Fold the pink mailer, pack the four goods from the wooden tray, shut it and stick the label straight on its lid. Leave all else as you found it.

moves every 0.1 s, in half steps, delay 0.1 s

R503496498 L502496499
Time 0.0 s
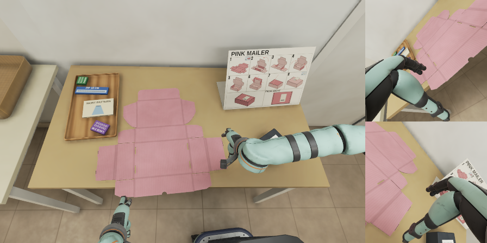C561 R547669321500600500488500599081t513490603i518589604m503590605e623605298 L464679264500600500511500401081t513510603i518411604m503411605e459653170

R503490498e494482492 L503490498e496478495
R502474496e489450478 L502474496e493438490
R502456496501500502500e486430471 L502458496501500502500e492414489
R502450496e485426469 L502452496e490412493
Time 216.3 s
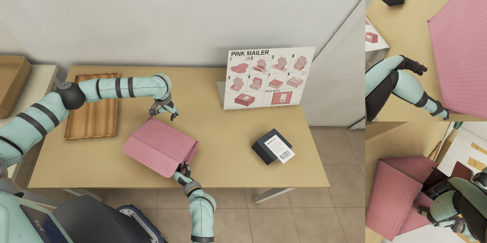C561 R509699316521537590403500523000t513535602i517545604m504545604e516685200 L491690363454589503412454493081t512508604i518415606m503413605e419638348

L511538492
L496532491
L493526493
L494514495
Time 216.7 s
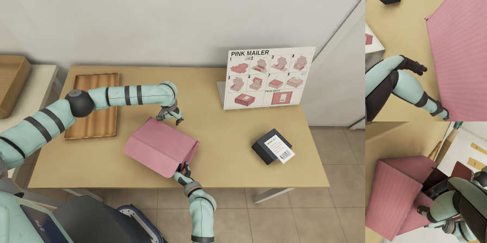C561 R509699315521537590403500523000t513535602i517545604m504545604e516685200 L492698362455589503411455493081t512508604i518415606m503413605e420642346

hold
L499498498
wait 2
L491502494500498500500
L485508489500496500500
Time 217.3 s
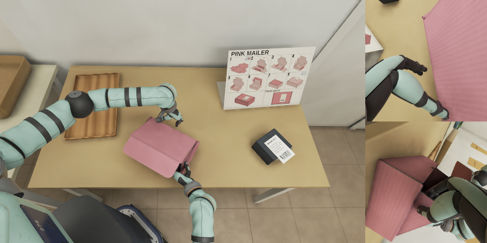C561 R509699315521537590403500523000t513535602i517545604m504545604e516685200 L492699362455589503411455493081t512508604i518415606m503413605e419643346

L482510488500494500500
Rt503512495i499484490m500498499 L483510490500494500500
Rt501504499i500494498m500499500 L489504495500496500500
R500498497t500499500i500501500m500501500 L496500498
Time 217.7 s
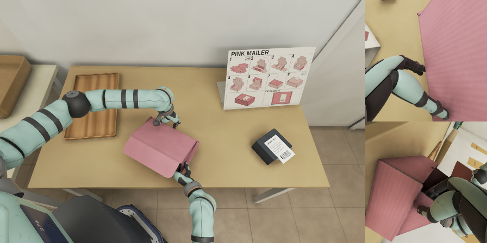C561 R509699315521537590403500523000t513535602i518545604m504545604e516685200 L488702360455589502411455489081t512508604i518415606m503413605e415645347

R502496499t500499500i500501500
R502496499t500498500i500501500m500502500
R500496497t500498500i500501500m500502500
R498494494t500496500i499503500m500504500
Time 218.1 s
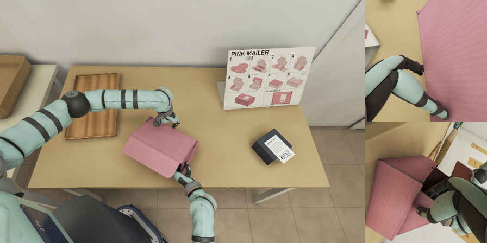C561 R510699315521538590403500523002t513533603i518548604m504548604e517685200 L488702360455589501411455489081t512508604i518415606m503413605e415645347

R487494475t500497500i499503499
R476496456m500502500
R470494448i500501500m500501500
R475494449500498500500t500497501i501502501m500502501 Lt501499500
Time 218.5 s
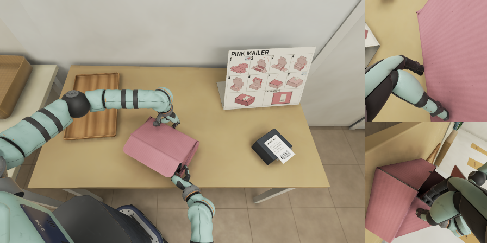C561 R507699309522538590403500523008t513530602i517551604m504551604e515685191 L488702360455589501411455489081t512509604i518415606m503413605e415645347

R498496457500486500500t500496502m500503501
R521496468500476500500t500496502i500502501
R535494473500472500500t500497501i500502501m499502500
R537492473498472501500t500496500i500504500m499503500
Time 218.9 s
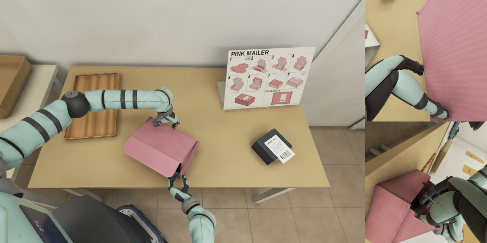C561 R507698300511538592401500511015t513526604i518553605m504553605e520680186 L488702360455589501411455489081t512509604i518415605m503413605e415645347

R545478473490472500500t500491500i500509500m500509500
R551460478477478499500t500486500i500514500m500513500 L496496498
R547440491459498495500t500483500i500517500m500516500
R536426506447516491500t500482500i500517500m500518500
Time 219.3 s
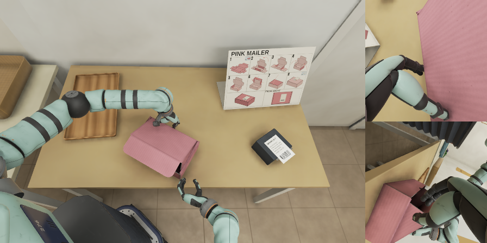C561 R517693295495550587400501494036t513515605i518564605m503564605e533667189 L488702360455589501411455489081t512509604i518415605m503413605e415645347

R522426516445524493500t500486500i500512500 Lt502499500
R506434523452530498500t500492500
R485450523471544508500
R469466522489554515500i500501500 Lt501498500
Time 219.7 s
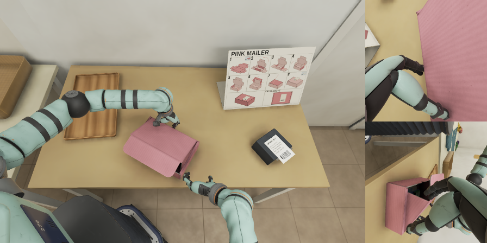C561 R522679298513578562401505514067t513499605i518579605m503579605e544647198 L488702360455589501411455489081t513509603i518414605m503413605e415645347

R466478517499548516500
R469486515502536513500 Lt501497500
R471488514501532512500 Lt502496501
R469490515500530510500 Lt502496501
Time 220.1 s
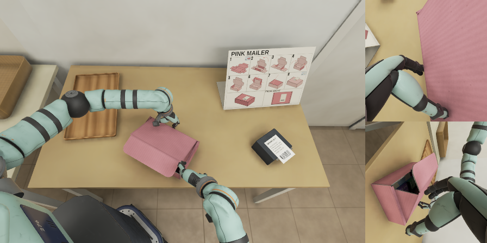C561 R516675302524581554411496546068t513499605i518580605m503579605e544647200 L488702360455589501411455489080t513507603i518414605m503413605e415645347

R470490517501530509500
R472488515501530509500
R472488513500532510500
R469488515500534510500
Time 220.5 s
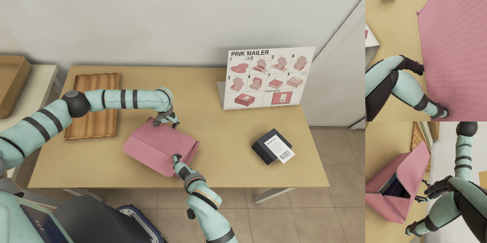C561 R510673305530582548425490565068t513499605i518580605m503579605e543650205 L488702360454589501411455489080t513506603i518414605m503413605e415645347

R461486521499544513500
R450482526500556517500e466548576
R445484530504560519500
R447490529506560523500
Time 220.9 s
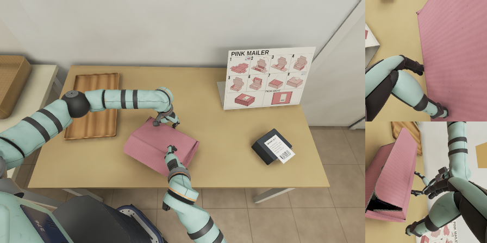C561 R501671310536586536455483588068t513499605i518580605m503579605e536660220 L488702360454589501412455489080t513506603i518414605m503413605e415645347

R449500525511556529500
R449510522516552533500
R450516519517552534500
R450520519517552534500
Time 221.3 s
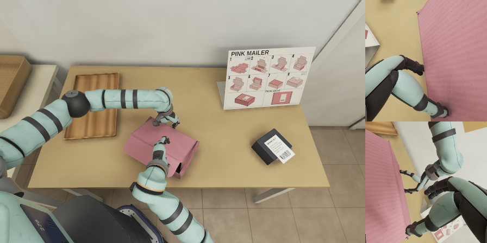C561 R490672316530591529500469595068t513499605i518580605m503579605e519673232 L488702360454589501412455489080t513506604i518414605m503413605e415645347

R450522519517550534500
R453520517518546532500 Lt501498500
R470512509511530519500
R488502501505510506500
